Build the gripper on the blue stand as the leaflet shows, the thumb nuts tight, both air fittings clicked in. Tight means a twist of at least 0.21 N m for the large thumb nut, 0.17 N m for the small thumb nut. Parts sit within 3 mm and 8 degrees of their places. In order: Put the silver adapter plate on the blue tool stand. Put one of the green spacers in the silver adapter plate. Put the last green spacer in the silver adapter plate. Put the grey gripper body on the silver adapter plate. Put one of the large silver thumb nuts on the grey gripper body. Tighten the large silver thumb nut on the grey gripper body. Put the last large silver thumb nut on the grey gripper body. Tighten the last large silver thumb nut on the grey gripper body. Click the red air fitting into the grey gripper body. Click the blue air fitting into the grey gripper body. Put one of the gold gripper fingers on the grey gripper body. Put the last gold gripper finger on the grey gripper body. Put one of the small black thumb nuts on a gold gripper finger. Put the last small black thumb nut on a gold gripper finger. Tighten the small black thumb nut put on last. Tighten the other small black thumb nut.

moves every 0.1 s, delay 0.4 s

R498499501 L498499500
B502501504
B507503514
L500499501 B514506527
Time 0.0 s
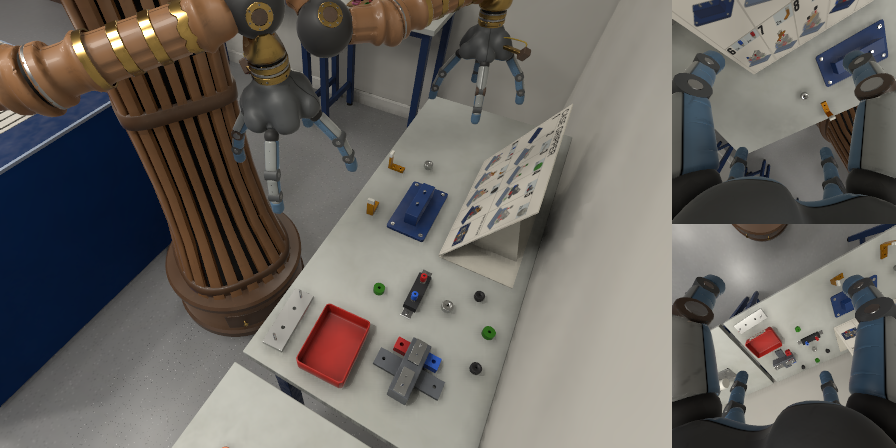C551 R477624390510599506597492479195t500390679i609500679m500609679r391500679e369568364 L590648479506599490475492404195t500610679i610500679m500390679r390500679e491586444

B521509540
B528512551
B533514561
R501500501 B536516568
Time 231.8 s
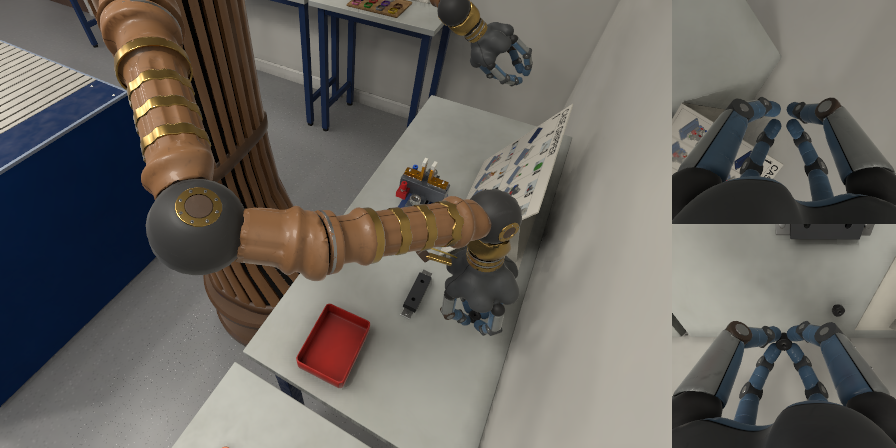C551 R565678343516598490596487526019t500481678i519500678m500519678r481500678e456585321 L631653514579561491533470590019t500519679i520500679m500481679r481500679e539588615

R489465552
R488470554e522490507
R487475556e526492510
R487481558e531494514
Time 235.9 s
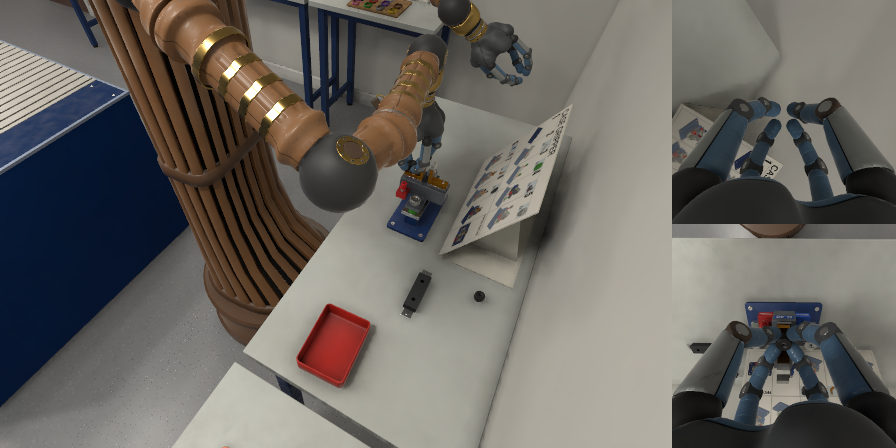C551 R547672440504600497597497526019t500480678i519500678m501519678r481499678e496594350 L631653514579561491533470590019t500519679i520500679m500481679r481500679e539588615

hold
Rt500505497i492500496m500494497r506500497
Rt500499500i499500500m500499500r501500500
Ri501500500m500501500r499500500
Rt500499500i501500500m500502500r498500500
Rt500498500i502500500m500502500r498500500
Rt500497500i503500500m500503500r497500500
Rt500497500m500503500r497500500
hold
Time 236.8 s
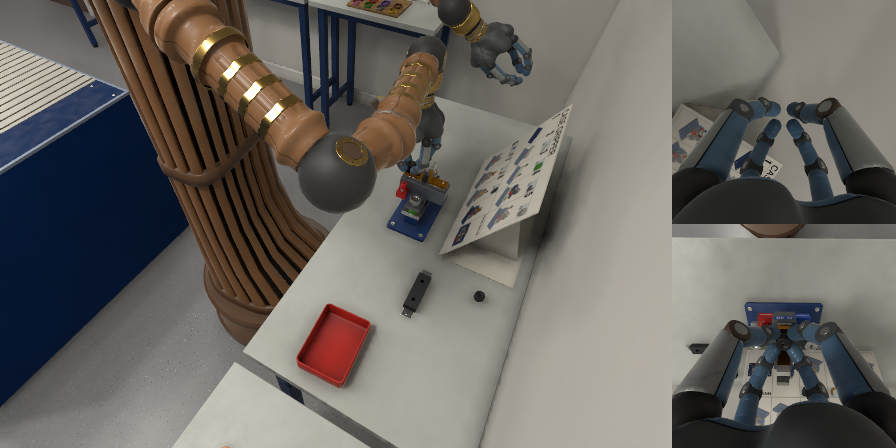C551 R547672440504600497597497526022t500478679i521500679m501520678r480499678e496595350 L631653514579561491533470590019t500519679i520500679m500481679r481500679e539588615

Ri502500500m500503500r498500500
Rr498501501
Rt500499500m500502501
Rr498501501
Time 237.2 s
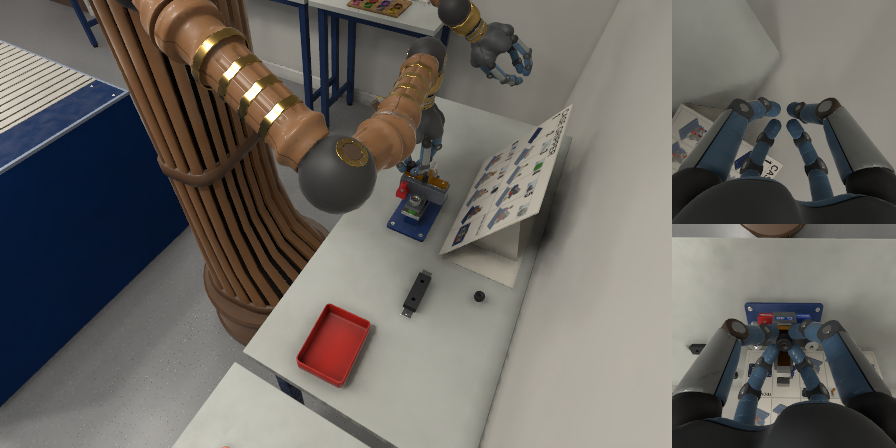C551 R547673440504600497597497526029t500475679i524500679m501523678r477499678e496595350 L631653514579561491533470590019t500519679i520500679m500481679r481500679e539588615

R499492500m499501501r499500500e502494499
R498480500e504488498
R498466500e506483497
R498454499501500500500e506479496
R498445496e504475493
R496442489e500473489
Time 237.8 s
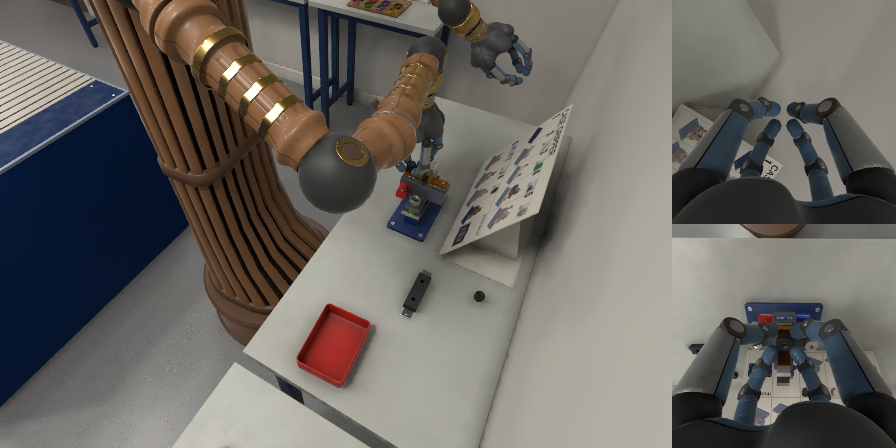C551 R547670440504600497597497526032t500474679i526500679m500526679r475500679e496592349 L631653514579561491533470590019t500519679i520500679m500481679r481500679e539587615

R491452475501500501500e488475479
R487469457
R491485444501500501500
R503495439502500500500
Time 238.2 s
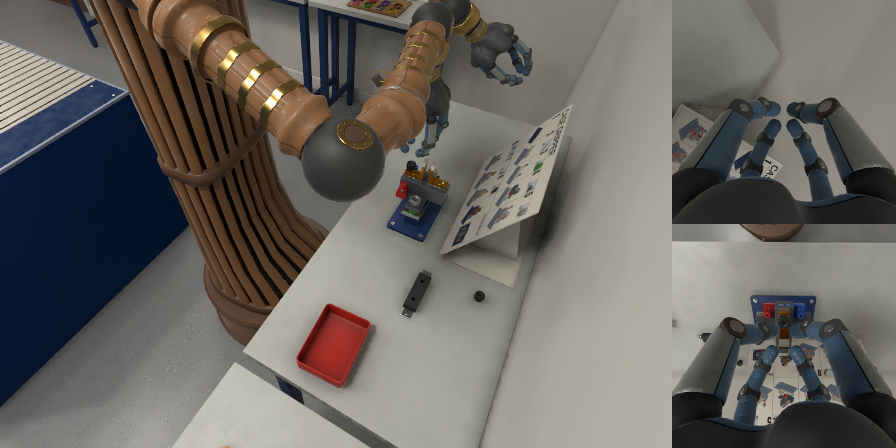C551 R546650439505600498597496526032t500474679i526500679m500526679r475500679e497582345 L631653514579561491533470590019t500519679i520500679m500481679r481500679e539588615

R517499441e467495476
R528500445e480492485
R535499449500501500500e490492492
R538499451501501500500e495495496
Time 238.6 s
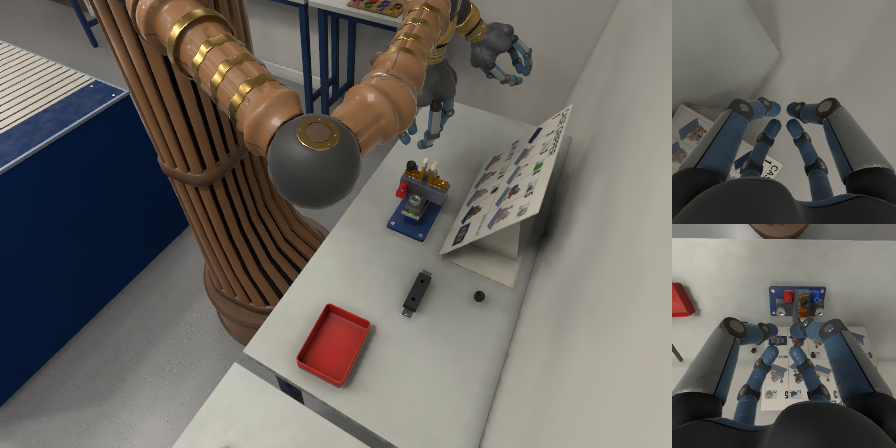C551 R543638423504600499597496526032t500474679i526500679m500526679r475500679e486577334 L631653514579561491533471590019t500519679i520500679m500481679r481500679e539588615

R538499451501500500500e498496498
R538501451501500499500e503496501
R538506452e507499504
R537515455501500499500e510504507
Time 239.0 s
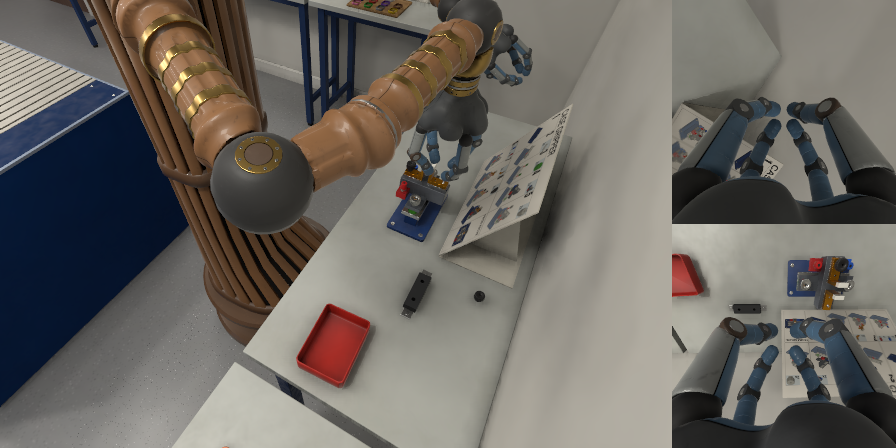C551 R556638396504600502597496525032t500474679i526500679m500526679r475500679e475575326 L631653514579561491533470590019t500519679i520500679m500481679r481500679e539588615

R531529461e510512509
R524543470500501498500e509520510
R515554481500501498500e506526511
R506560491500500498500e503530511
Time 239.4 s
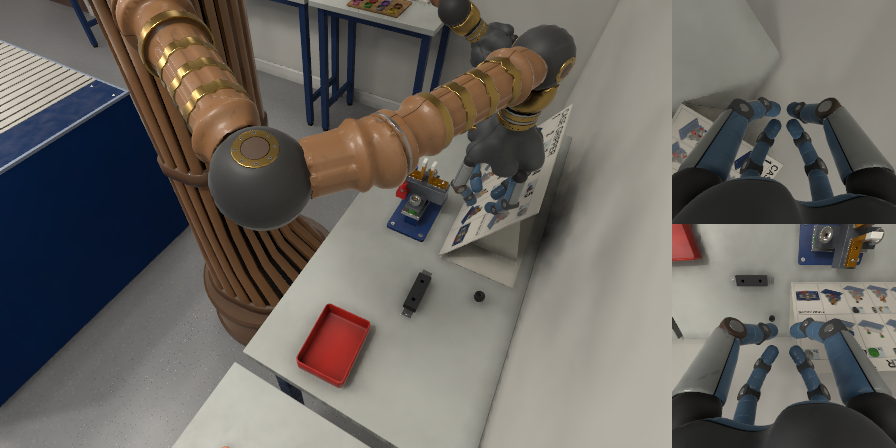C551 R573640375503600504597496526032t500474679i526500679m500526679r475500679e477574327 L631653514579561491533470590019t500519679i520500679m500481679r481500679e539587615

R500561497e502532512
R498560500500500499500e501532513
R498555501e502529514
R498548501500500499500e503524513
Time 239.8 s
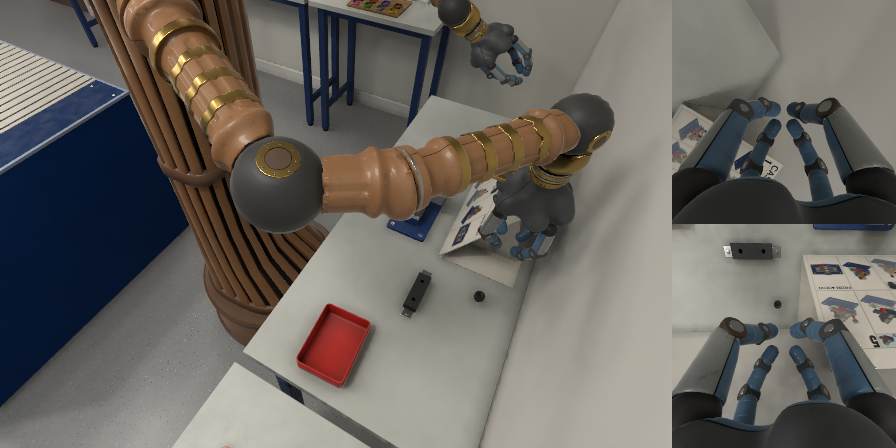C551 R583660363503600506597495525032t500474679i526500679m500526679r475500679e479584332 L631653514579561491533470590019t500519679i520500679m500481679r481500679e539587615

R498538501e503518511
R498528501e503514509
R498517501500500499500e502509507
hold
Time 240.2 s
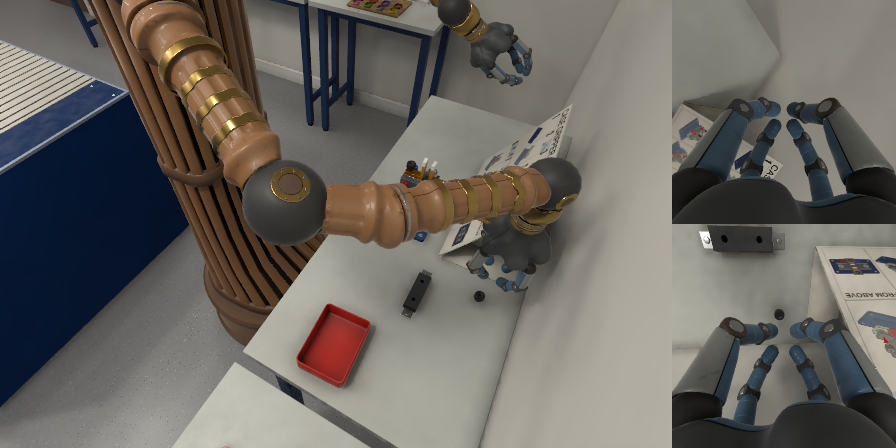C551 R583685363503600507597495525032t500474679i526500679m500526679r475500679e479596337 L631653514579561491533470590019t500519679i520500679m500481679r481500679e539587615

hold
R499500500
R499500500
R498504500
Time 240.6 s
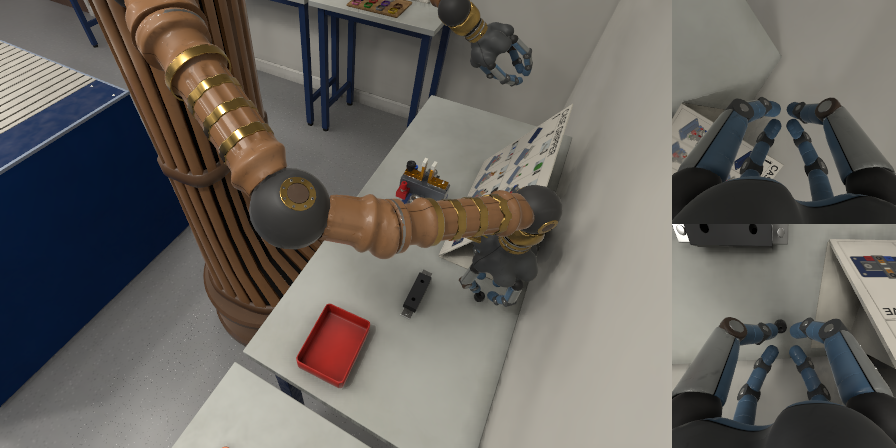C551 R583695363504600507597494525032t500474679i526500679m500526679r475500679e480600339 L631653514579561491533470590019t500519679i520500679m500481679r481500679e539588615

R497512498
R497519498
R497520498
R498518499
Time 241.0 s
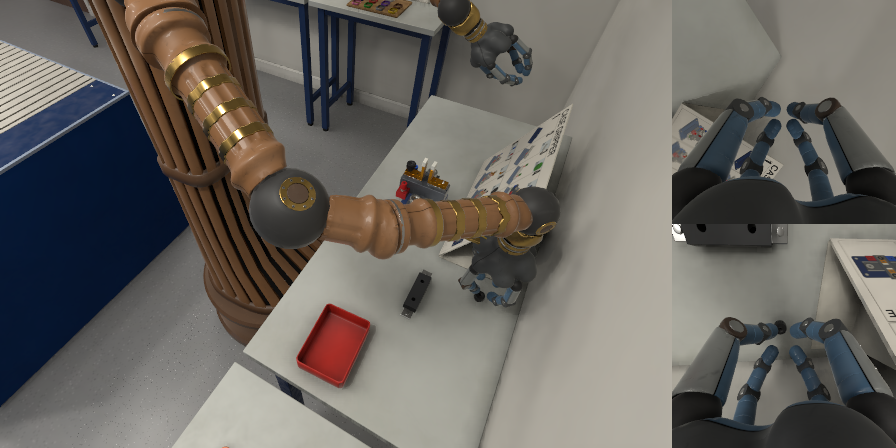C551 R583695363504600507597494525032t500474679i526500679m500526679r475500679e480600339 L631653514579561491533470590019t500519679i520500679m500481679r481500679e539587615

R498513499
R499507500
hold
hold
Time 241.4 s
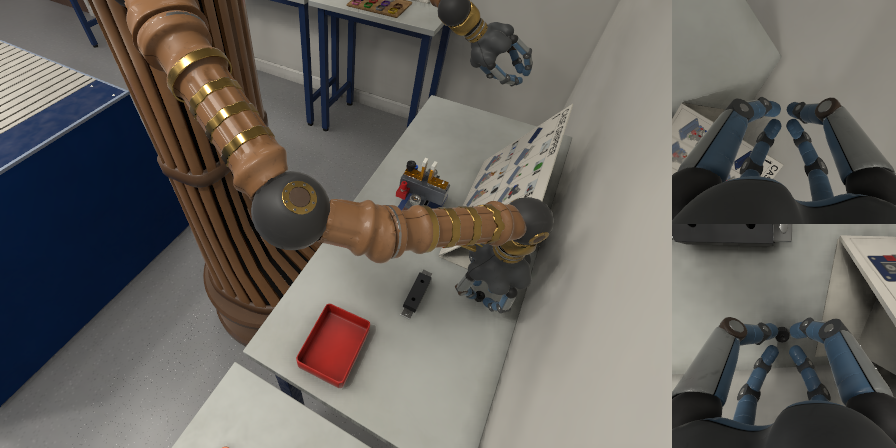C551 R582704363504600508597494525032t500474679i526500679m500526679r475500679e480604342 L631653514579561491533470590019t500519679i520500679m500481679r481500679e539587615

hold
Rt500505500i495500500m500495500r505500500
Rt500510500
Rt500504500i495500500m500494500r505500500
